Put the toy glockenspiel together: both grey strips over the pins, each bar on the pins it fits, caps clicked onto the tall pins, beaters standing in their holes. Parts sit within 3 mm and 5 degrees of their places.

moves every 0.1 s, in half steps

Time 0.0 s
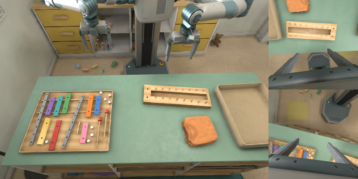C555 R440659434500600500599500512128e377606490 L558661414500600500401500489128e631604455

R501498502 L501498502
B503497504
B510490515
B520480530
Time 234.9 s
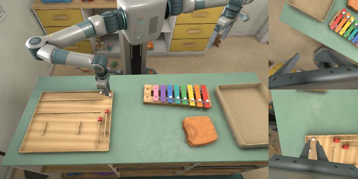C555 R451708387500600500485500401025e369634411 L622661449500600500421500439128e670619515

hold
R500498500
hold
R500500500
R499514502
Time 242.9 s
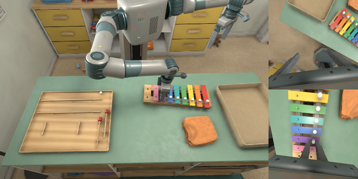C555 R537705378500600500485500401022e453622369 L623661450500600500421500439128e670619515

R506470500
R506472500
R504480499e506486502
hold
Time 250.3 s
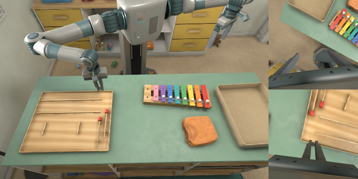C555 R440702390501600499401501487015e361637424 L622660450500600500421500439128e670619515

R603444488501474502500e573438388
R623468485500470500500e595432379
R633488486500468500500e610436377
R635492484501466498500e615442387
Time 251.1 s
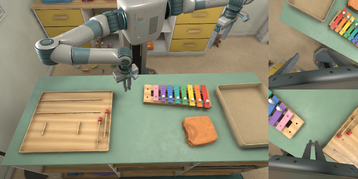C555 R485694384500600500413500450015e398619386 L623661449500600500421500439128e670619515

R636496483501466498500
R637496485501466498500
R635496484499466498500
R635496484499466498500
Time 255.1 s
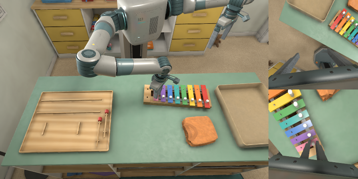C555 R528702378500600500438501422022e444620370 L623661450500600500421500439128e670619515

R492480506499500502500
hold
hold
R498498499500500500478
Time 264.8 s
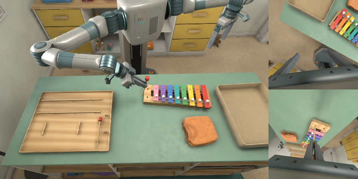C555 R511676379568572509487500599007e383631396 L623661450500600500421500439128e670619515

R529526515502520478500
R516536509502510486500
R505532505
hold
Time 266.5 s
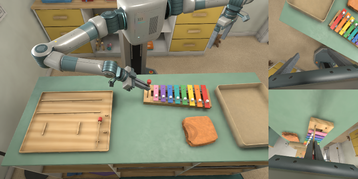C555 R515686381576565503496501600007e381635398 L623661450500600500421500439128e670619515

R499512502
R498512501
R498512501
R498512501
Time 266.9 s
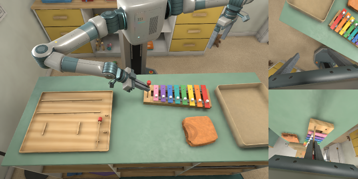C555 R515688381576565503496501600007e381636397 L623661450500600500421500439128e670619515

R499512502
R499512502
R499512502
R498510501
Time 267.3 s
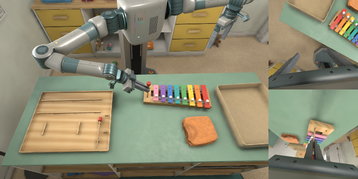C555 R515691381576565503496501600007e381637397 L623661450500600500421500439128e670619515

R498506501
hold
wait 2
R499500502499500502513
hold
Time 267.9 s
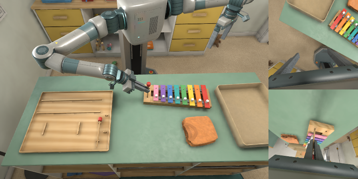C555 R515691381576565503496501600007e381637397 L623661450500600500421500439128e670619515

hold
hold
hold
hold
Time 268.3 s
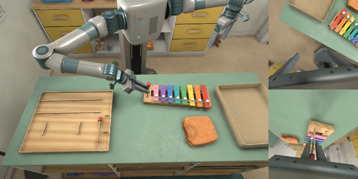C555 R515692381576565503496501600020e381637397 L623661450500600500421500439128e670619515

R494492500
R483482501
R471472500
R460466501
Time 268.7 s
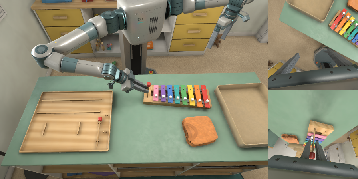C555 R512689380576565502496501600020e379637399 L623661449500600500421500439128e670619515

R458464501
R462468502
R473474501
R483484501
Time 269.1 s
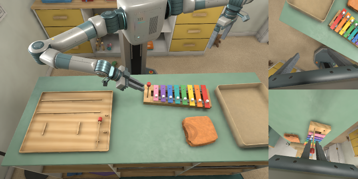C555 R506684380576565502496501600020e374636405 L622661450500600500421500439128e670619515

hold
hold
hold
R484488499499498502500
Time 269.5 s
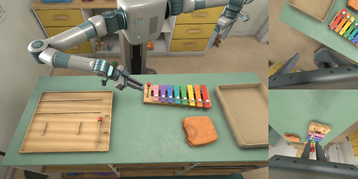C555 R505683380576565503496501600020e373636405 L623661450500600500421500439128e670619515

R466480496499494504500
R453486489498486514500
R451500482498478522500
R453512476496470530500
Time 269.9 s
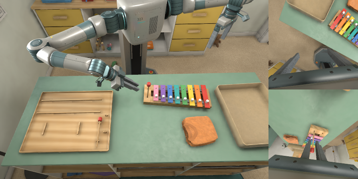C555 R497682378569572508487501599020e372635407 L622660450500600500421500439128e670619515

R452516472495466534495
R450518471492466535500
R448518471490466535500
R449518469488466534500e540476461
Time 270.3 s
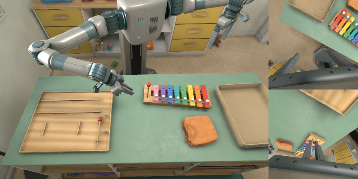C555 R489685373551584517467501594015e378633401 L623661449500600500421500439128e670619515

R449516469486466534500
R449516467484466533500
R449516467482466532500
R450516465481466530500
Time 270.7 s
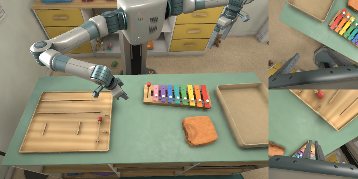C555 R481688368533593518450501587015e384629395 L623661450500600500421500439128e670619515

R450516465479466529500
R448514464477466529500
R448514462477466529500
R451512461476466526500
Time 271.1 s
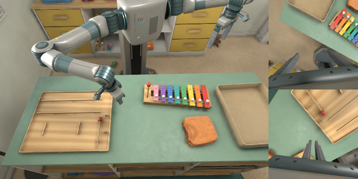C555 R473691361514598511434501575015e387628392 L622661450500600500421500439128e670619515

R451512459474466524500
R451512459473466523500
R451512459473466523500
R453512460471466521500e495498505
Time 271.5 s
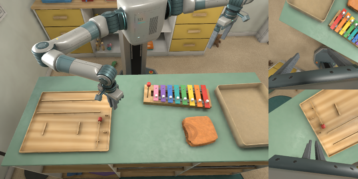C555 R463693353497600495418501557015e388627392 L622661450500600500421500439128e670619515

R456510458470466518500e487500511
R456508458468466516500e483500516
R456510458468466516500e476508520
R456508456467466515500
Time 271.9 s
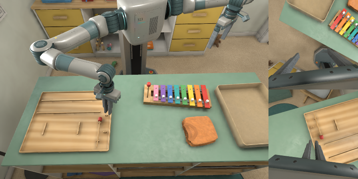C555 R456695345490596476408501539015e385627395 L623661450500600500421500439128e670619515

R458508457467466514500
R460508457466466511500
R460508457466466509500
R462508458465466507500
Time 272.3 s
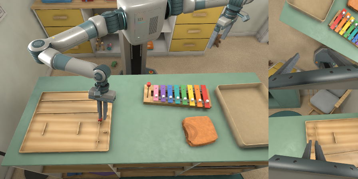C555 R449697338491589455402500520015e378631401 L622661450500600500421500439128e670619515

R462508458465466505500
R465520461466468503500
R468534466470472502500
R479546477479480500500
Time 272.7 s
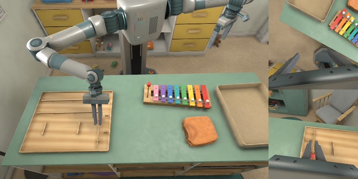C555 R443702331499579438400500502015e370636410 L622660450500600500421500439128e670619515

R489548488
R497534497
R499518502498498499500
hold
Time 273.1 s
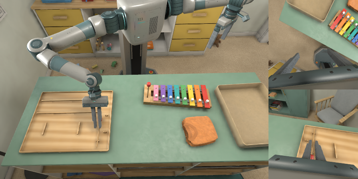C555 R442707330501577436400500498015e368638412 L622661449500600500421500439128e670619515

hold
hold
R500514500
R501530498
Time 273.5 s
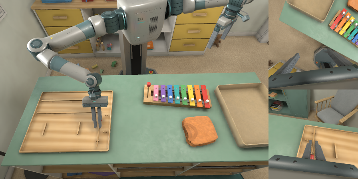C555 R442709330501577436400500498015e368639413 L622661450500600500421500439128e670619515

R501540498
R501538498
R500526500
hold
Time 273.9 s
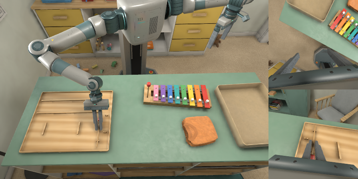C555 R442715329501577436400500498015e369640411 L622661449500600500421500439128e670619515

hold
hold
R499498502500502500485
hold
hold
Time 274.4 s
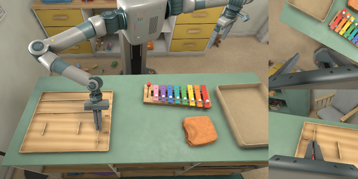C555 R442715329501577436400500499007e369640411 L622661450500600500421500439128e670619515

hold
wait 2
R499476502
R501452504
R507420510504504499500
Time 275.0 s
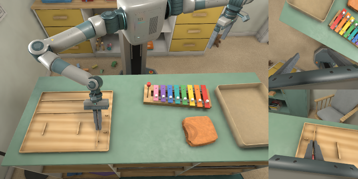C555 R442712329501577436400500499007e369640411 L622661449500600500421500439128e670619515

R517404519512508501500e512470487
R530412533523516500500e529464463
R545432548531522501500e547454443
R552458558536528498500e558460433
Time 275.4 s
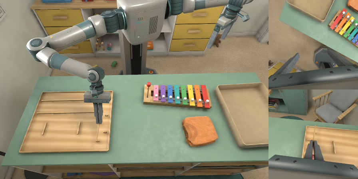C555 R446698334497583444400501507007e372634407 L622661450500600500421500439128e670619515

R557470564538528496500e562462435
R558480566541530495500e564464437
R558482566540530493500
R559482564540530491500
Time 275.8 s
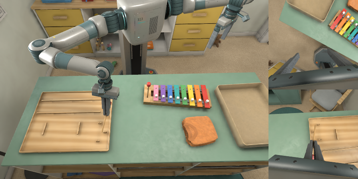C555 R456694345492594466403500524007e382628397 L622661450500600500421500439128e670619515

R561480565539528488500
R561480565537528486500
R562480566537528486500
R563480564536530483500
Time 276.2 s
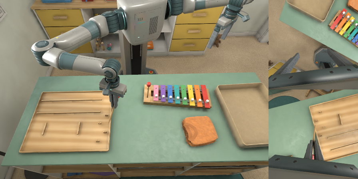C555 R465691354494599486407500538007e390625391 L623661450500600500421500439128e670619515

R563480564536530483500
R564478562535530481500e521492485
R565478562535528479500e518492488
R566476560534528476500
